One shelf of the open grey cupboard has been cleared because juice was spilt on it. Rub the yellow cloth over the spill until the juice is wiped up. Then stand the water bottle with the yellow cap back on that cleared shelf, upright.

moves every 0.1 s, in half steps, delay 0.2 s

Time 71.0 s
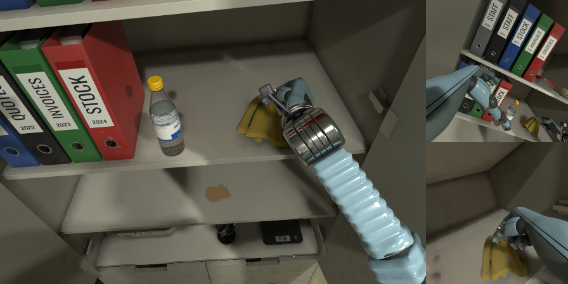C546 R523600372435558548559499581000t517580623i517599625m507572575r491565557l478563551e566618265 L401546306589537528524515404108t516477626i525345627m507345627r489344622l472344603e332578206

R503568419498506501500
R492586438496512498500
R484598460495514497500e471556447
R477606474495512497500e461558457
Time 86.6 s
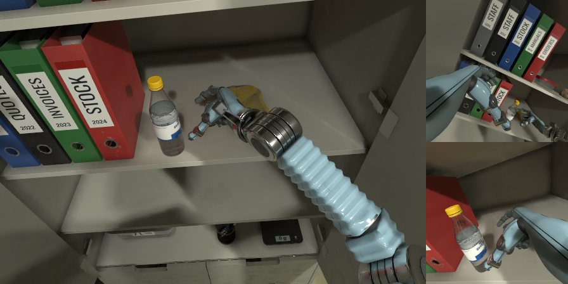C546 R480604373418558505506500600068t516526626i516652627m507569582r491563571l480561562e559613281 L401546306589537528524516404108t516477626i525345627m507345627r489344622l472344603e332579206

Rt500497500i507503500m499562543r497549552l499524550
Rm500568527r496582542l492568549
Rm502554506r498569518l490590516
Ri501500500m501528498r502535499l491566489
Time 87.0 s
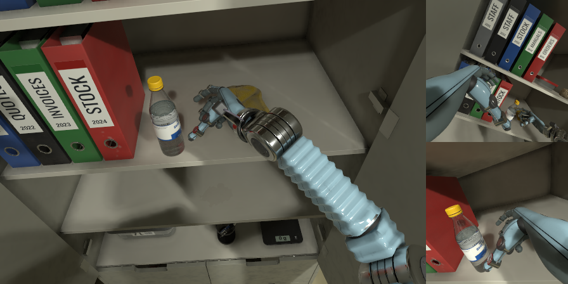C546 R480604373418558505506500600095t516523626i523655627m505614628r488592619l480572605e559613281 L401546306589537528524516404108t516477626i525345627m507345627r489344622l472344603e332579206

Rm501513498r502518496l500526488
Rt500500499r501512497l502507494
Rt500499500l502504497
hold
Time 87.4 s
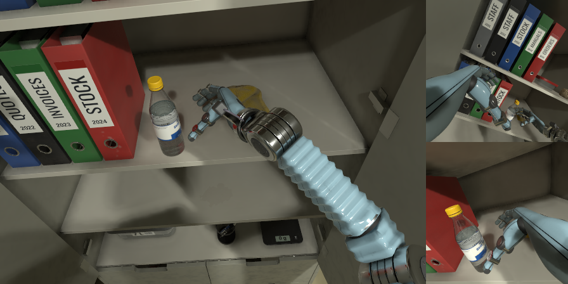C546 R480604373418558505506500600108t516522626i525655627m507655628r489652624l471652606e559613281 L401546306589537528524516404108t516477626i525345627m507345627r489344622l472344603e332579206

Rl500501499
Rl500501500
Rt501500500
Rt500501500
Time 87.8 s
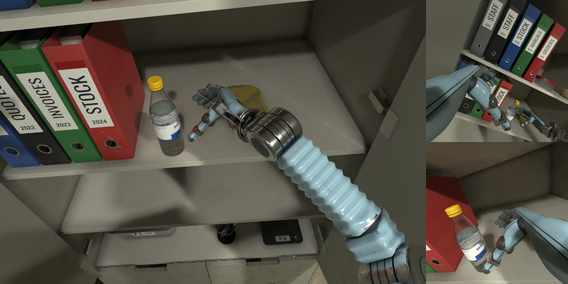C546 R480604373418558505506500600108t516522626i525655627m507655627r488656622l472656603e559613281 L401546306589537528524516404108t516477626i525345627m507345627r489344622l472344603e332579206

Rt500501500
hold
R497500500t500504500i500495500m500495500r500495500l500497502
R478502497t500508502i500488500m500488500r500488500l500496502
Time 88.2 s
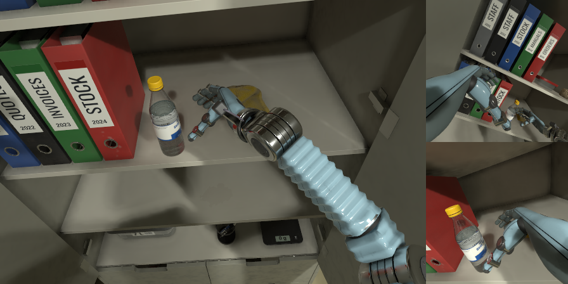C546 R480604373418558505506500600108t516523627i525655627m507655627r488656622l473655604e559613281 L401546306589537528524516404108t516477626i525345627m507345627r489344622l472344603e332579206

R455506494t500510501i500489500m500488500r500489500l500495501
R445506495t500509500i500495500m500495500r500495500
R448504495t500503500m500501500r500498500l499497497
R458502498t500504500i500498501m500500501l499499498
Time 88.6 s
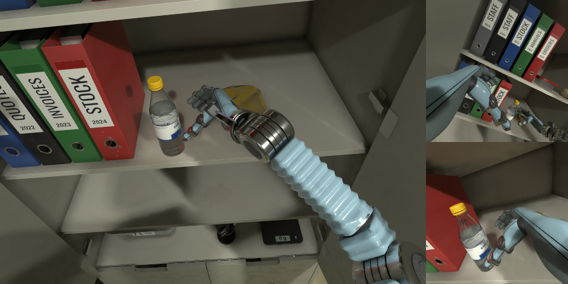C546 R474605372418558505506500600095t516532628i525643627m507644627r488644622l473648609e555616285 L401546306589537528524516404108t516477626i525345627m507345627r489344622l472344603e332579206

R463502498t500502499i500499500m500499500
R467502500t500505501i500496501m500497500e480504516
R470502501t500507502i500493501m500495500e481500515
R480502500t500498499i500501500m500499500e489502509
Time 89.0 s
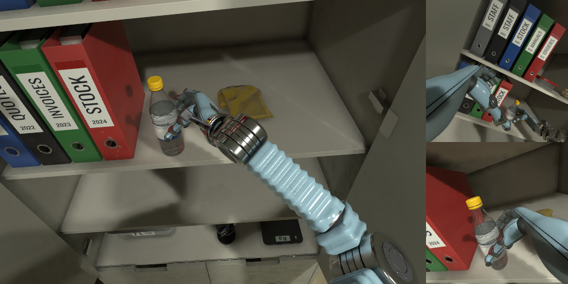C546 R464605372418558505506500600091t516535628i525642628m507643628r488643622l472646606e549617289 L401546306589537528524516404108t516477626i525345627m507345627r489344622l472344603e332579206

Rt500497498i500502500
Rt500497498i500504499m500502500
Rt500501499i500497499m500495500r500495500l500495500
Rt500502500m500495500
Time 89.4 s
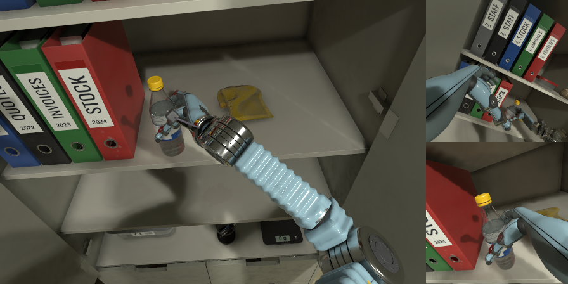C546 R460606372418558505506500600089t516536628i525641628m507642628r488643622l472646606e548618290 L400547306589537528524515404108t516477626i525345627m507345627r489344622l472344603e332579206

Ri500496500m500495500r500495500l500495500
Rt500504500i500495500m500495500r500495500l500495500
Ri500495500m500495500r500495500l500495500
Rt500504500i500495500m500495500r500495500l500495500
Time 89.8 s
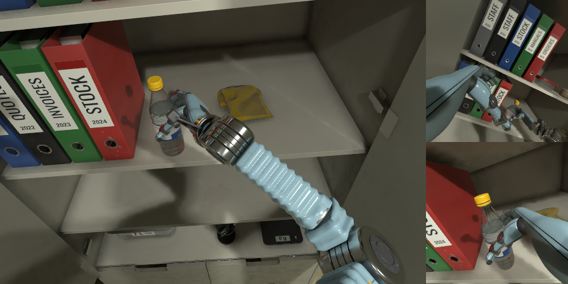C546 R461606372418558505506500600081t516538627i525636627m507635627r489637622l472638606e548617290 L401546306589537528524516404108t516477626i525345627m507345627r489344622l472344603e332579206

Rt500505500i500495500m500495500r500495500l500495500
Rt500505500i500495500m500495500r500495500l500495500
Rt499500500i500495500m500501500r500495500l500495500
Rt500501500i500499500m500500499r500495500l500496500
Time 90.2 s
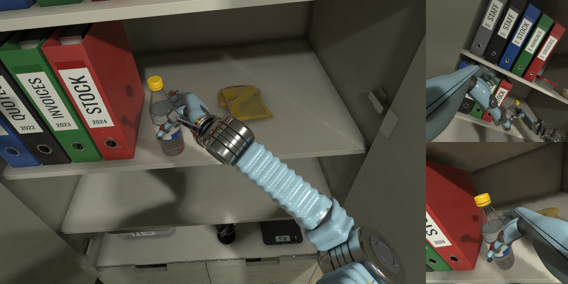C546 R461606372418558505506500600070t516544628i525630627m507631628r489631622l472632606e548618290 L401546306589537528524516404108t516477626i525345627m507345627r489344622l472344603e332579206

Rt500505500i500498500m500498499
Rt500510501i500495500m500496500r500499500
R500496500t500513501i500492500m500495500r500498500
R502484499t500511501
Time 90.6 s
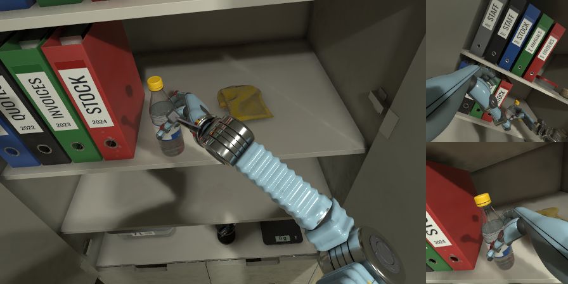C546 R461606372418558505506500600067t516546628i525628627m507630627r489627622l472628606e548618290 L401546306589537528524516404108t516477626i525345627m507345627r489344622l472344603e332579206

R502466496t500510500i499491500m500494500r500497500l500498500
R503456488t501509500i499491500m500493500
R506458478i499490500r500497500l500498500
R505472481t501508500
